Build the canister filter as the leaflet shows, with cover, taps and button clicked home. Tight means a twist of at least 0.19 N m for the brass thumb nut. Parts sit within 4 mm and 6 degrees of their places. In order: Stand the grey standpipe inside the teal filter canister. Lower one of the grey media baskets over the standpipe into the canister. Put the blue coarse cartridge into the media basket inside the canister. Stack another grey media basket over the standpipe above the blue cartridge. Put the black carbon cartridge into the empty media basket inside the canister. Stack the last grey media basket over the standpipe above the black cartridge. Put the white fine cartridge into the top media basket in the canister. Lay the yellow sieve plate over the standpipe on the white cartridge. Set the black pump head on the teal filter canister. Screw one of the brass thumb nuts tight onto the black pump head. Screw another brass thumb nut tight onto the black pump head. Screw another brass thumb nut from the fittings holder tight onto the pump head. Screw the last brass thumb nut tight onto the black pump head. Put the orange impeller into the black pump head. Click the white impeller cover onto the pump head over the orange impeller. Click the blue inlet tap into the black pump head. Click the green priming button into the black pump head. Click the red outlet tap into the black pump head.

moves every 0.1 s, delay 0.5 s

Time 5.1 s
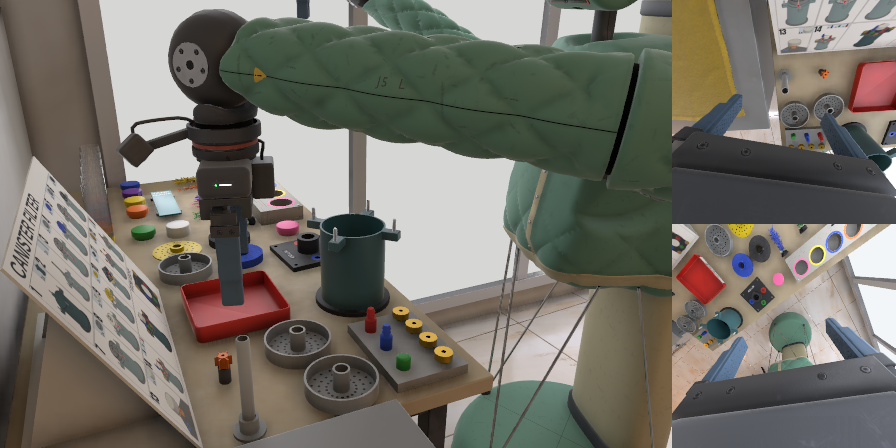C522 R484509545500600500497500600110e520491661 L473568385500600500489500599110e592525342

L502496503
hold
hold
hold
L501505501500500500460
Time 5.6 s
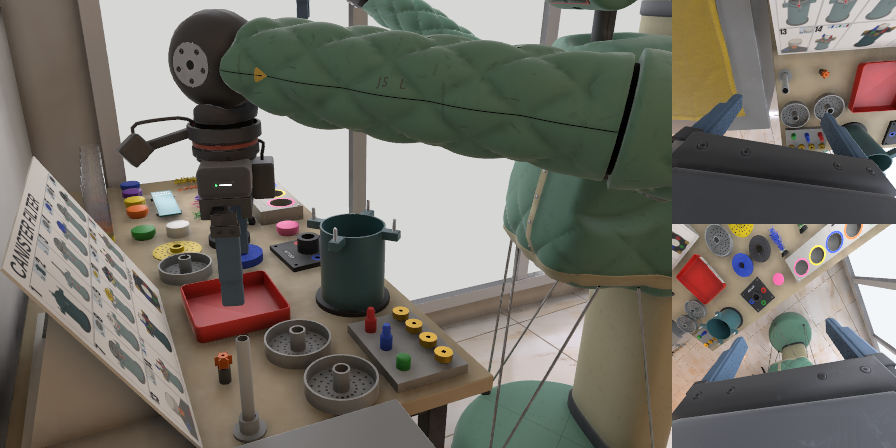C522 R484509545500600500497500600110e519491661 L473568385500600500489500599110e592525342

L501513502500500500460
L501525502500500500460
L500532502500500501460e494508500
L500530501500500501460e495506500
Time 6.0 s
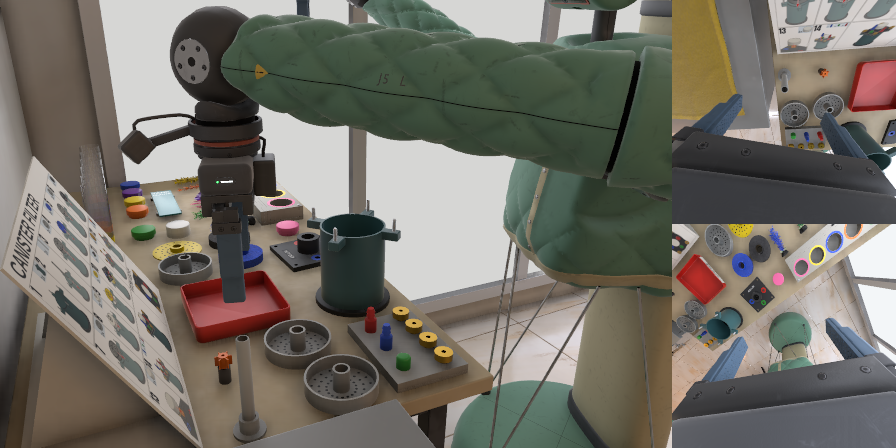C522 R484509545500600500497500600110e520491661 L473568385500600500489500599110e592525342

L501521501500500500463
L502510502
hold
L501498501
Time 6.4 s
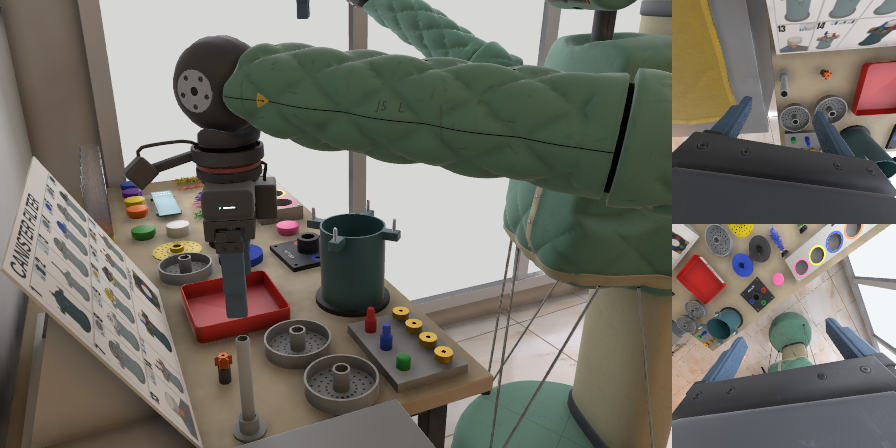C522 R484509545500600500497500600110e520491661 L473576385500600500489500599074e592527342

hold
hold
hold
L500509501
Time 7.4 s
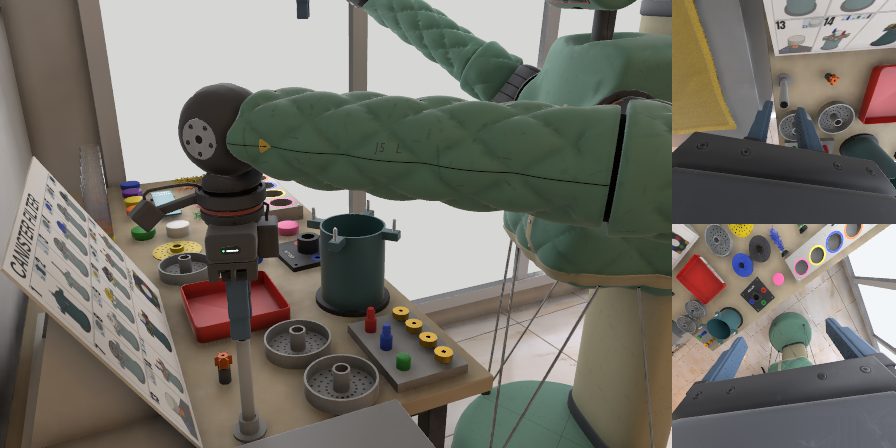C522 R484509545500600500497500600110e519491661 L473586386500600500489500599032e592530341

L501498501500500501480
L501498501
L501498501500500500500
hold
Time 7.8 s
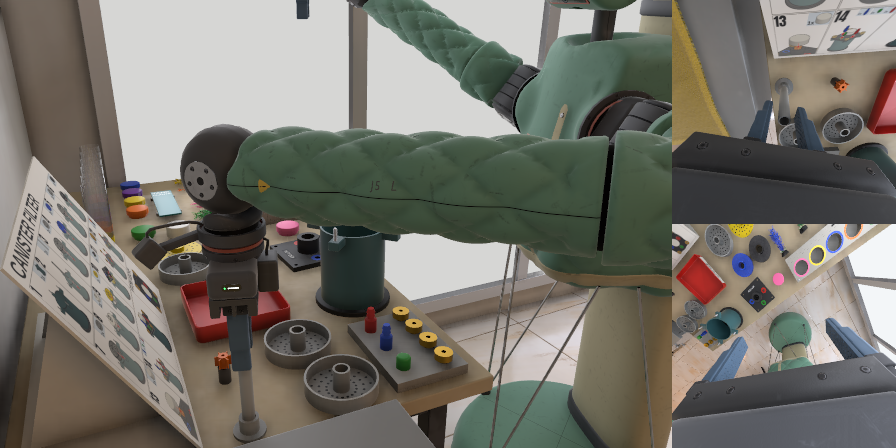C522 R484509545500600500497500600110e519491661 L473595385500600500489500599032e592533341

hold
hold
L501486501e494493503
L501473502e494489504
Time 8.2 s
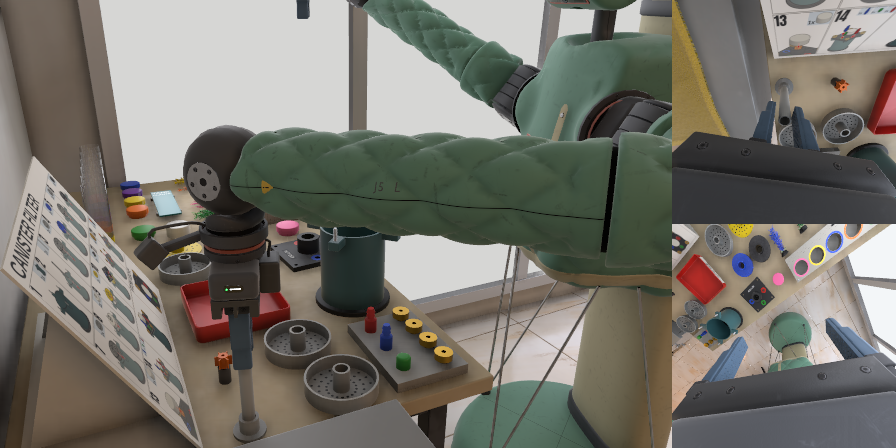C522 R484509545500600500497500600110e520491661 L473595385500600500489500599024e592533341

L502459505e495487504
L505453510e494485505
L510448522
L515450535
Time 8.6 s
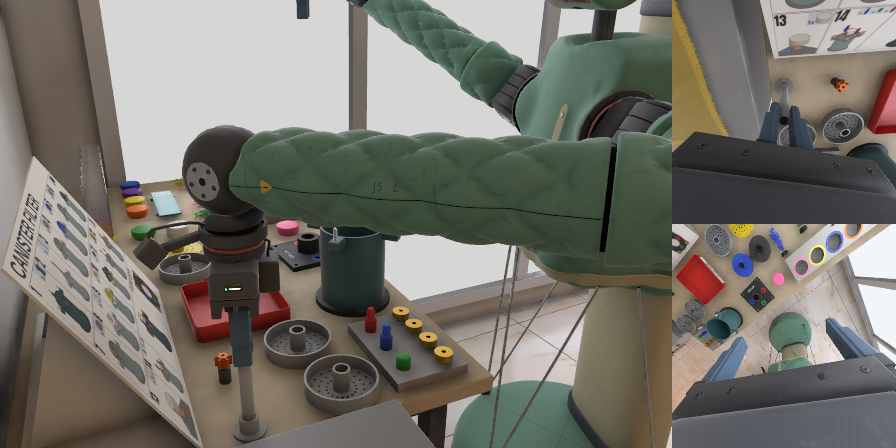C522 R484509545500600500497500600110e520491661 L473595385500600500489500599015e592533341

L519458547
L522466554e490481508
L524474556e489480509
L525475560e486480510
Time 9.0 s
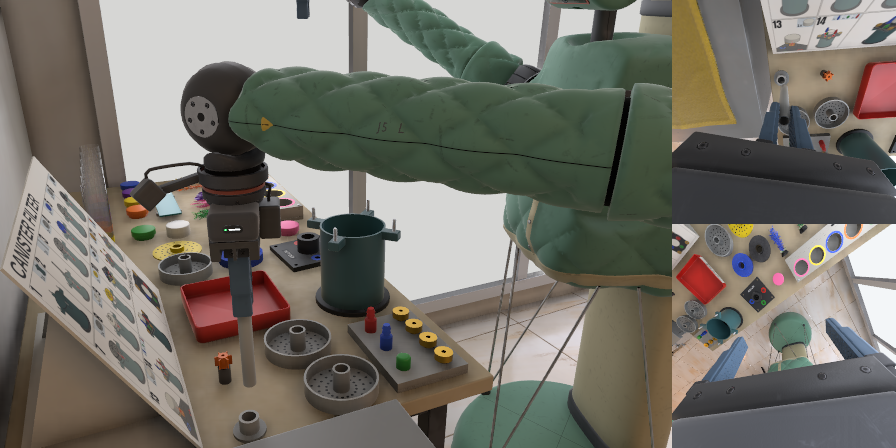C522 R484509545500600500497500600110e520491661 L474577388500600500489500599015e592528341

L525477559e483481512
L524478559e482479513
L525477560e480476516
L524479559e479475517
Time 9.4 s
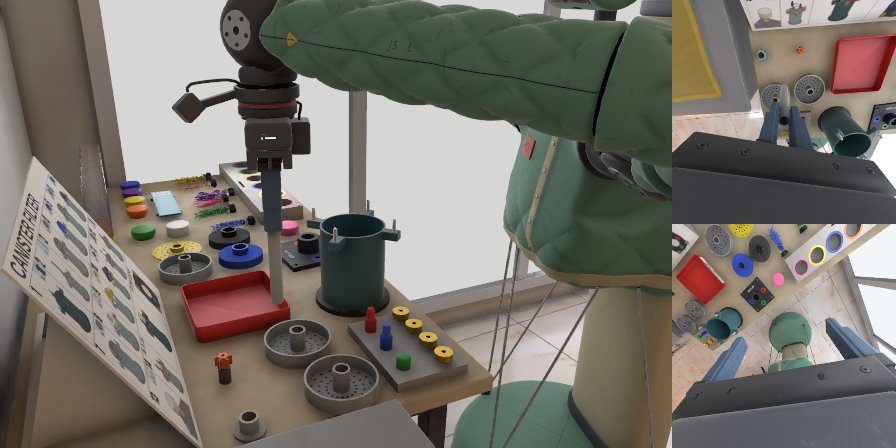C522 R484509545500600500497500600110e520491661 L482561408499600500489500599015e591521344

L525482560e478475519
L524488558e477476520
L521502550e477483518
L516516539e479491514
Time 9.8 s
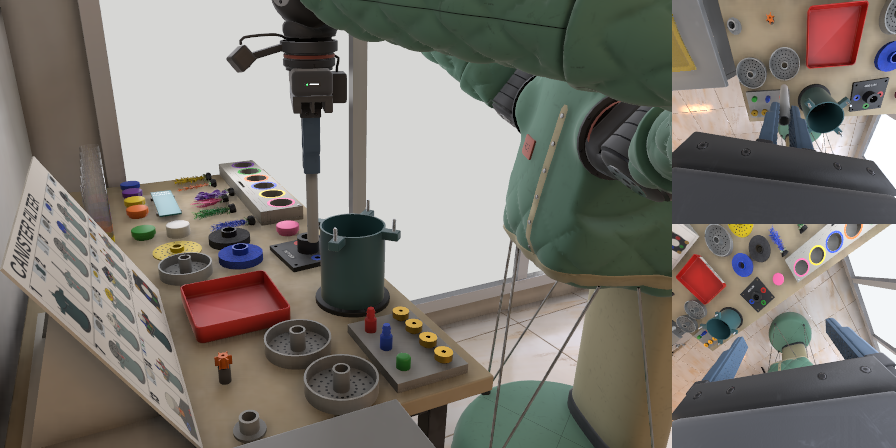C522 R484509545500600500497500600110e519491661 L491553430499600500489500599015e587513348

L510531524e482503507
L505540513e484511502
L503541505e487515499
L502538502e489515498
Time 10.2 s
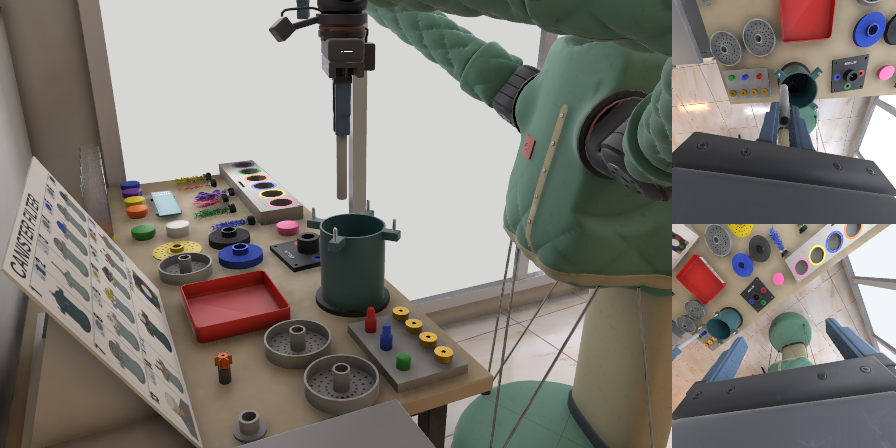C522 R484509545500600500497500600110e519491661 L501546454499600500489500599015e579501355

L501536501e489515498
R502498501 L501536501e488515499
L501536501e488515499
L501535501e488515500
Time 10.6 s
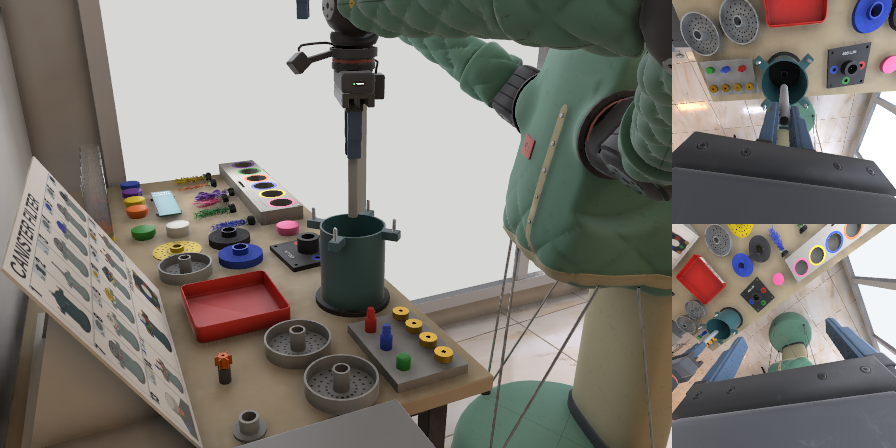C522 R484509545500600500497500600110e519491660 L506558466500600500489500599015e573501359

L500531500e489514500
L501525501e490511501
L501513501
hold
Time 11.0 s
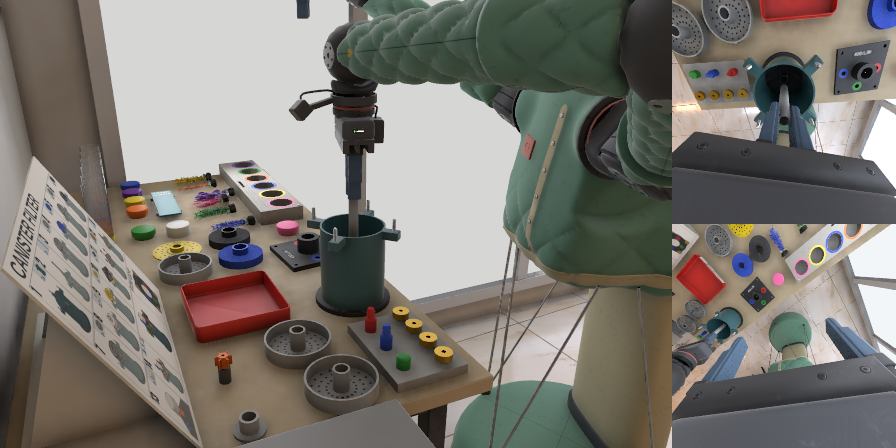C522 R484509545500600500497500600110e519491660 L506576466500600500489500599015e569506358

hold
hold
hold
hold
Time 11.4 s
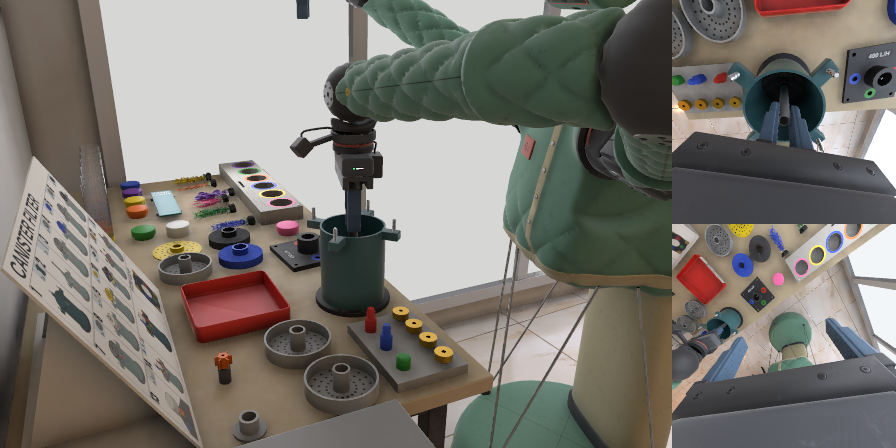C522 R484509545500600500497500600110e519491660 L506588466500600500489500599015e566511357

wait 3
L501500501
L500502501
L500503501
L500504500
L501505500
L501505501
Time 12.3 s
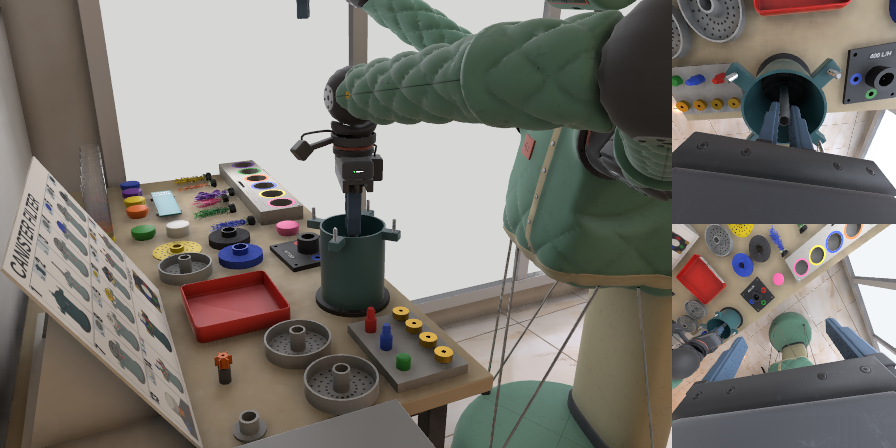C522 R484509545500600500497500600110e519491660 L506589466500600500489500599015e566512357

L501504501
L501502501
L501501501500500500511
hold
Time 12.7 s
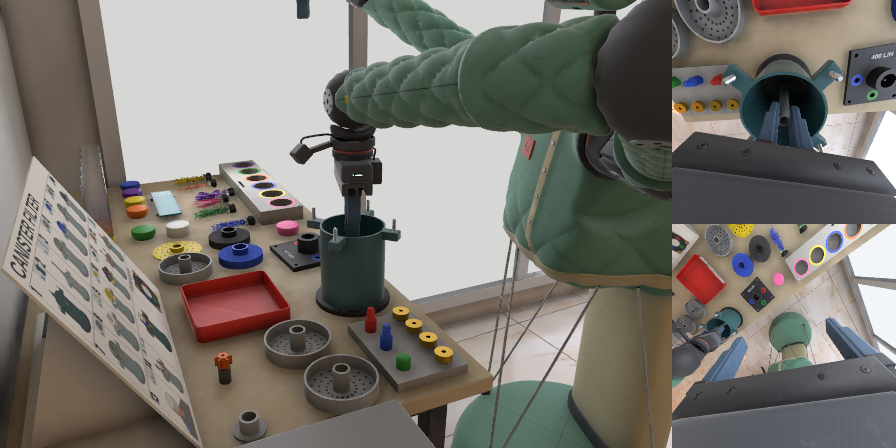C522 R484509545500600500497500600110e519491660 L506591466500600500489500599015e565513357

hold
hold
hold
hold
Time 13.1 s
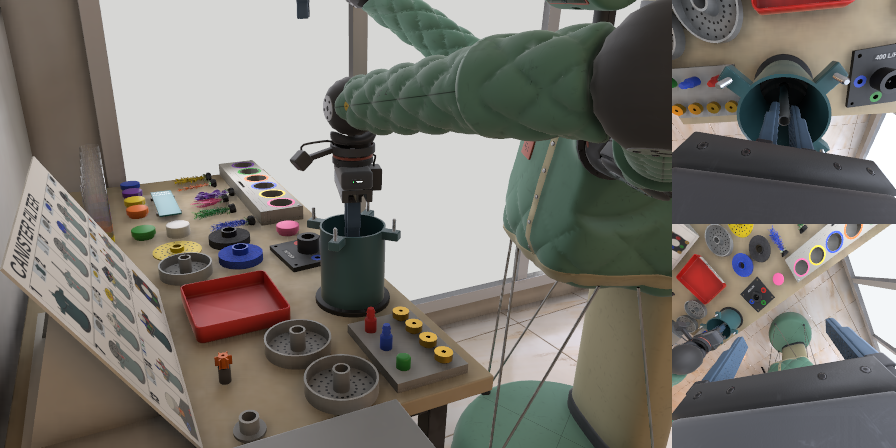C522 R484509545500600500497500600110e519491660 L506593466500600500489500599015e565514357

hold
hold
L501487501
L501474500
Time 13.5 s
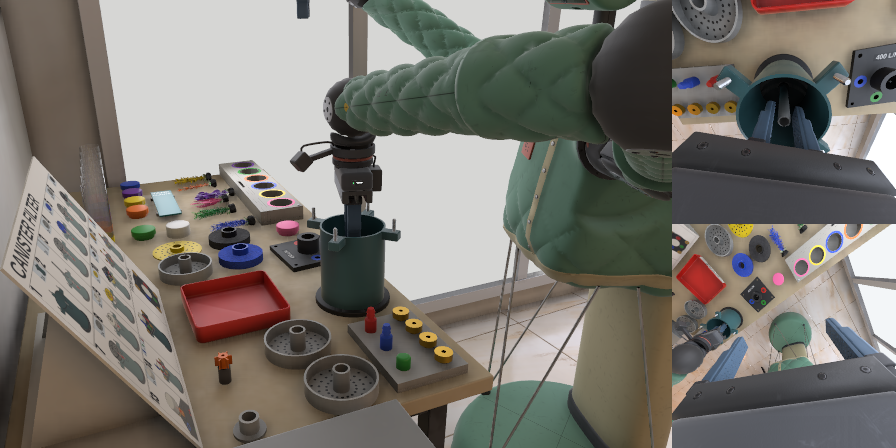C522 R484509545500600500497500600110e519491660 L506594466500600500489500599026e565514357

L501464496e508489500
L501463490500500500514e513489498
L499468478
L498478464
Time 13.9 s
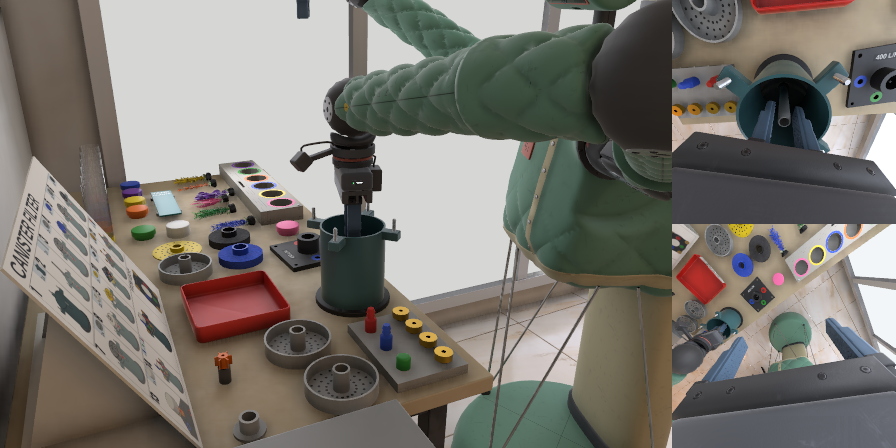C522 R484509545500600500497500600110e519491660 L506594466500600500489500599026e565514357

L497490450
L496499442e535524478
L496505438e536527479
L496507440e534526482
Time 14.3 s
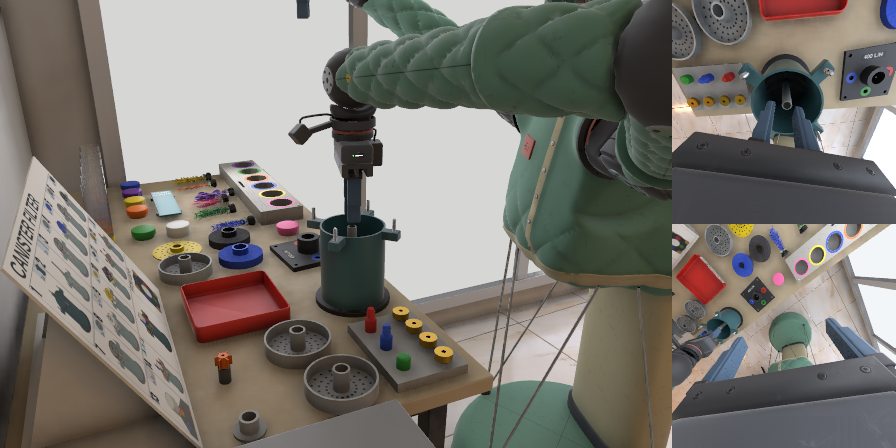C522 R484509545500600500497500600110e519491660 L506581464500600500489500599026e570509356

L496514442e530527485
L495519444e527527487
L496530450e521527490
L497539458e517524492
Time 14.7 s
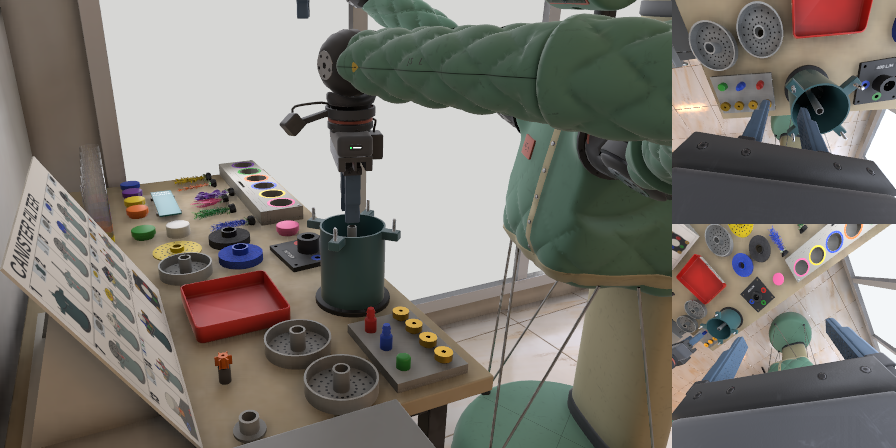C522 R484509545500600500497500600110e519491660 L504576445500600501489499599040e585517347

L498547470e509520495
L499547483e502516497
L500539494e497509499
L501526499
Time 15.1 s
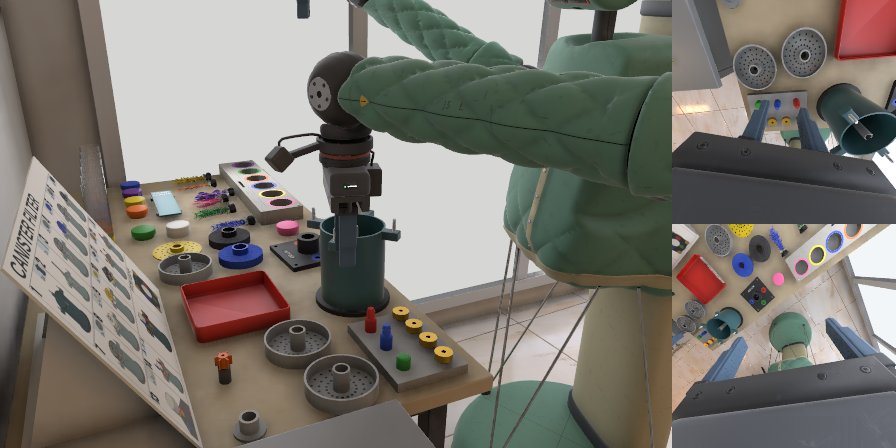C522 R484509545500600500497500600110e519491661 L502582419500600501489499599040e600529339

L501512501
hold
hold
hold
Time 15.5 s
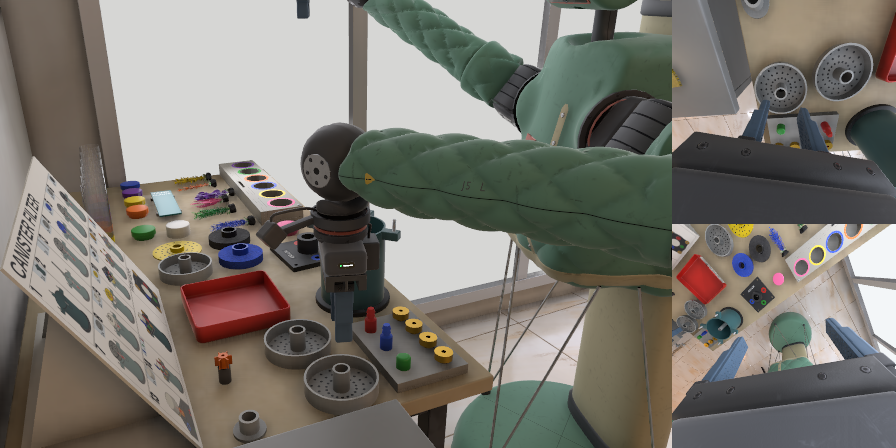C522 R484509545500600500497500600110e519491661 L501598406500600501489499599040e607539337

L501503501
L501509500
L501511500
L501509501
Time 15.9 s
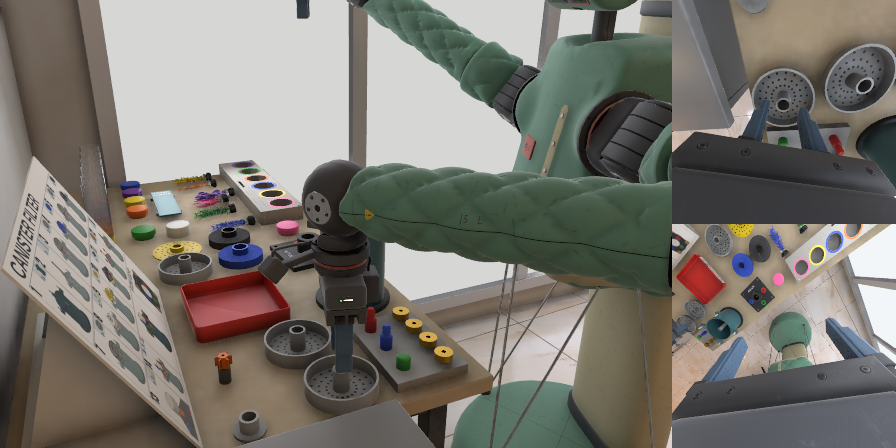C522 R484509545500600500497500600110e519491661 L501609405500600501489499599040e607540336

L501504501
L501500501
hold
L501498501499500500478
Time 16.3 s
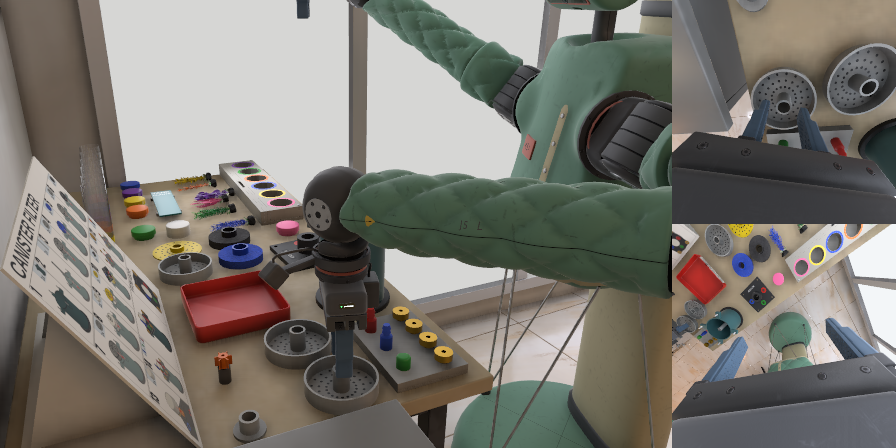C522 R484509545500600500497500600110e519491661 L501611404500600500489500599040e606541336

hold
hold
hold
hold
hold
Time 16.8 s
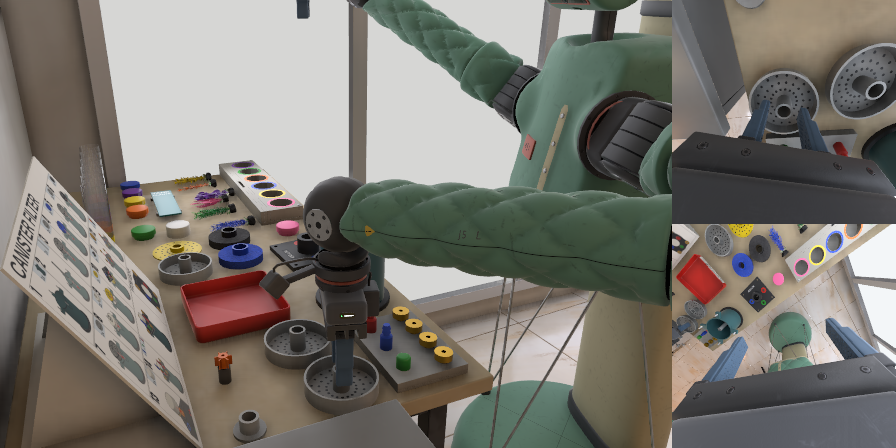C522 R484509545500600500497500600110e519491661 L501614405500600501489499599040e606542336

L500498501500500500495
hold
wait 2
L501486502
L502472504
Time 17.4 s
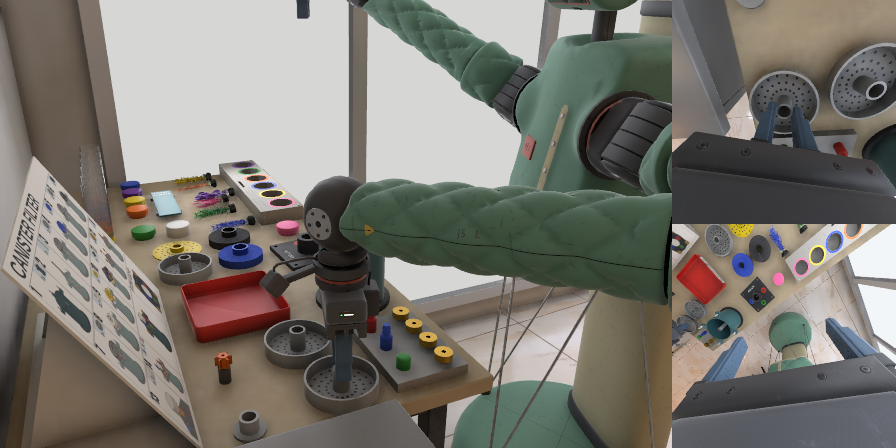C522 R484509545500600500497500600110e519491661 L501614405500600500489500599022e606542336

L502457512500499500500e493485503
L503448522500498500500e487481505
L503445533500497500500e481475507
L504448540500496500500e476472510
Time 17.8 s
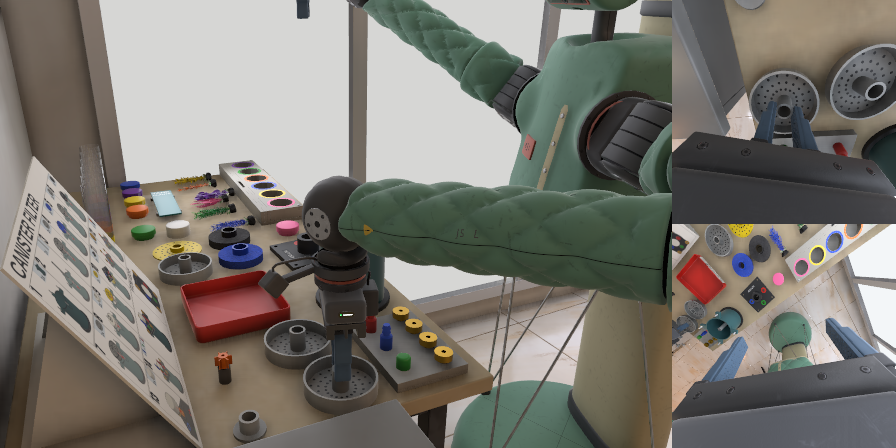C522 R484509545500600500497500600110e519491661 L501613405500600500489500599022e606541336

L505450544500496500500e474469512
L506453545500497499500e472468514
L505451547501497500500e470466517
L505453547501496500500e472465518
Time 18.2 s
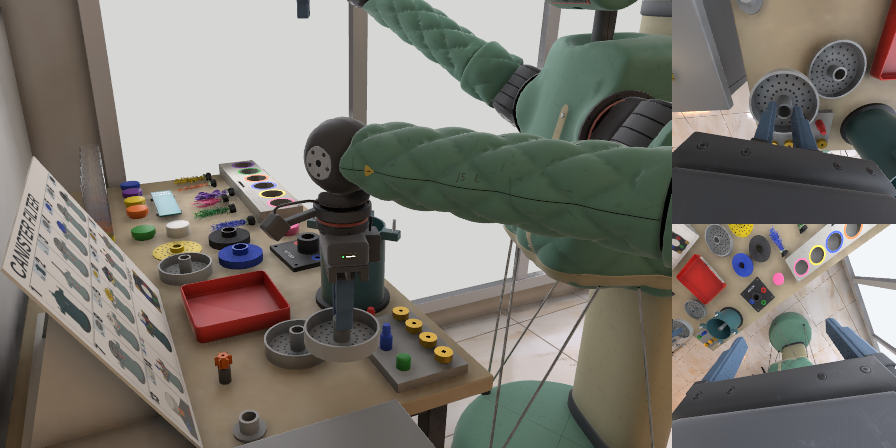C522 R484509545500600500497500600110e520491661 L501598409500600500488500599022e605537337

L506454550500496500500e469463522
L506459551500497500500e468463525
L505472549500497500500e469469524
L505485546500497500500e470474524
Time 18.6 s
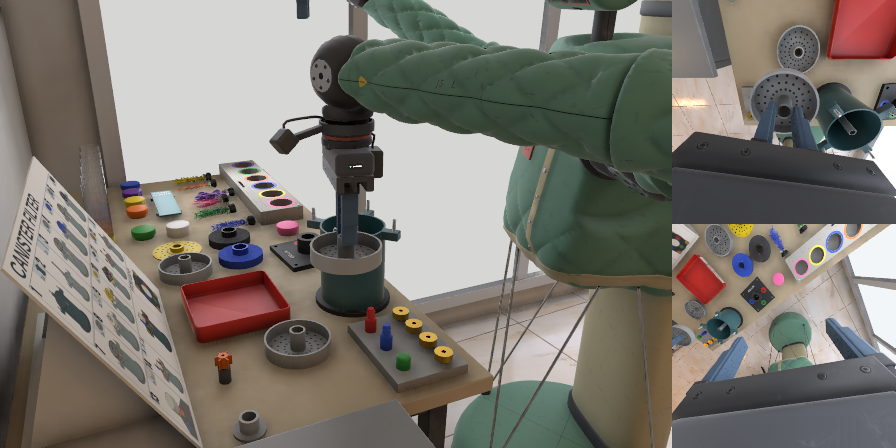C522 R484509545500600500497500600110e519491661 L503574429500600499482500598022e596524342

L504507538501497499500e472485519
L503524530501498500500
L502541519500498500500
L502549510e480514504
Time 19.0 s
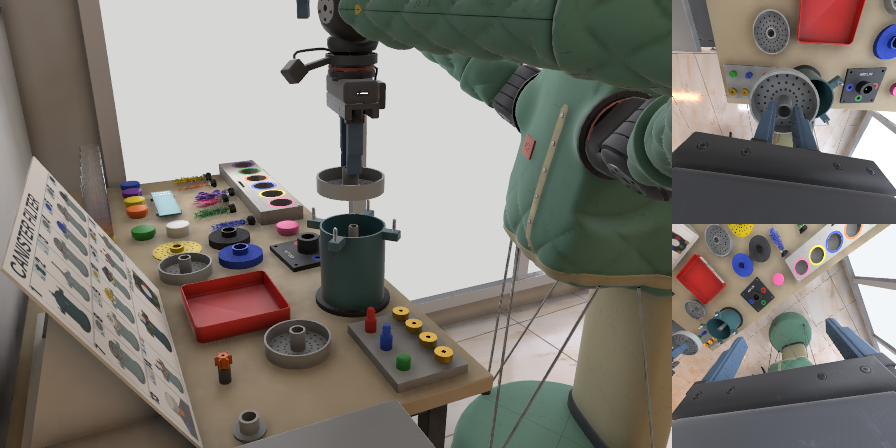C522 R484509545500600500497500600110e519491661 L505558447500600500477500597022e585509350

L502543504e486514501
L501528502e490511499
L501512501
hold
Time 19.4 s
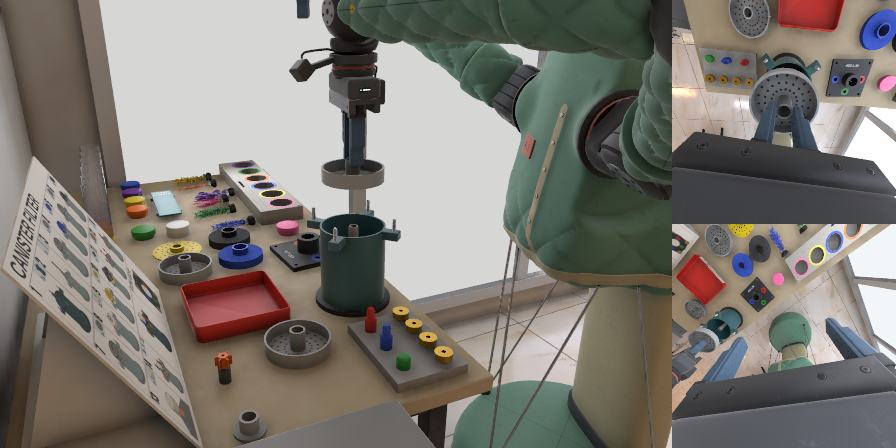C522 R484509545500600500497500600110e519491660 L506560464500600500473500596022e574501358

hold
hold
L501499500
L500500500
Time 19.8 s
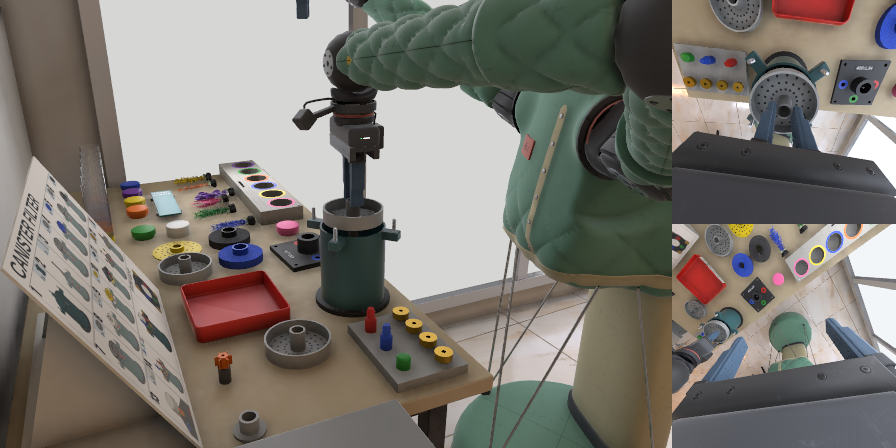C522 R484509545500600500497500600110e519491660 L506578466500600500472500596022e569505358

L500502501501500500500
L501503501
L501504501
L501504501
L501502501
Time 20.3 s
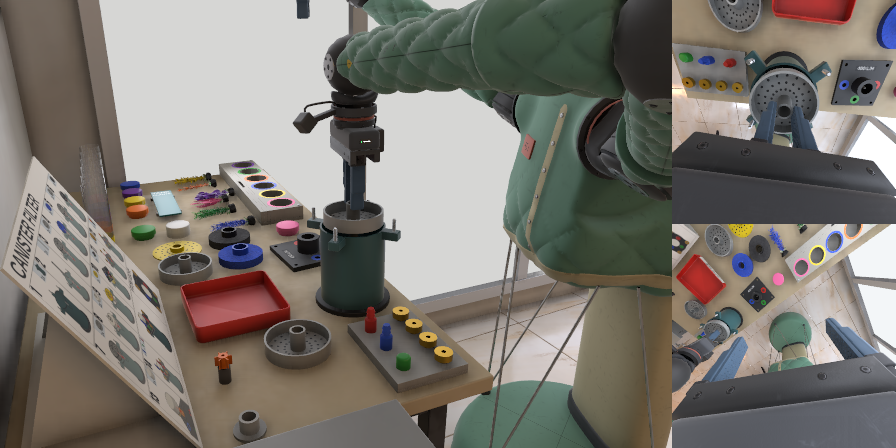C522 R484509545500600500497500600110e519491660 L506578466500600500472500596022e569506358

hold
L501499500
hold
L501499501
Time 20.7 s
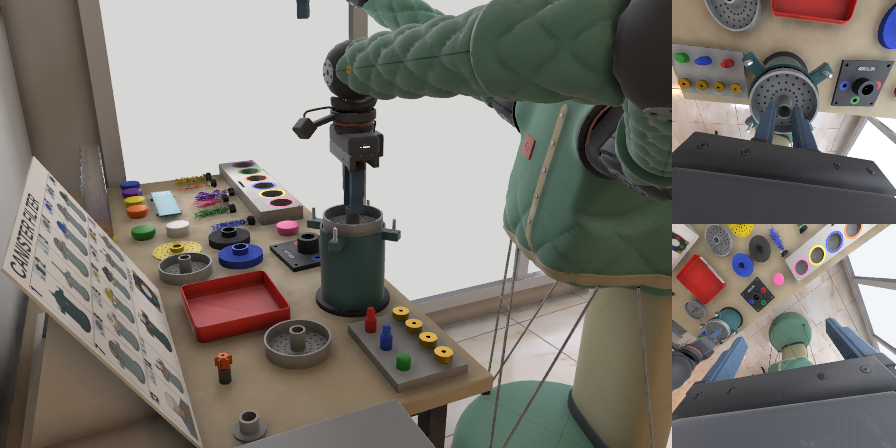C522 R484509545500600500497500600110e519491660 L506581466500600501472499596022e568507358

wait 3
L501508501
L501519500
L501529500e489510502
L500535500e487512503
L500537501e486515502
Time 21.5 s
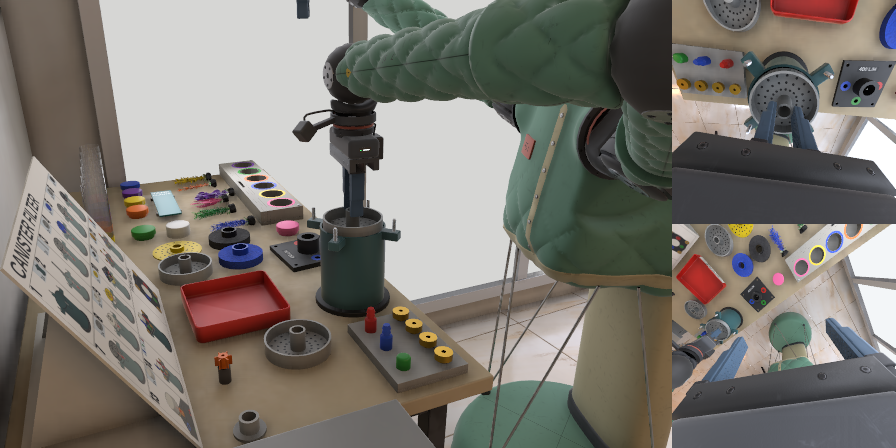C522 R484509545500600500497500600110e519491660 L506581466500600501472500596022e568508358

L500536501e486516502
L501530500
L501520500
L501510501
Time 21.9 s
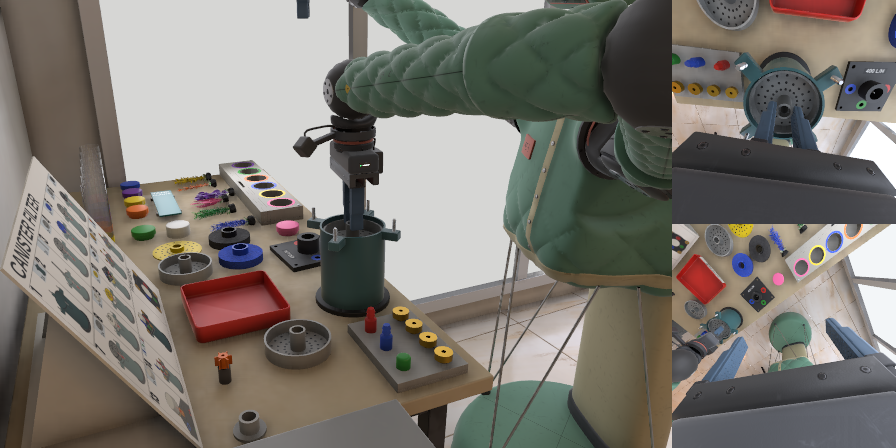C522 R484509545500600500497500600110e519491660 L506589466500600501472500596022e566510358

L501503501500500501511
hold
hold
hold
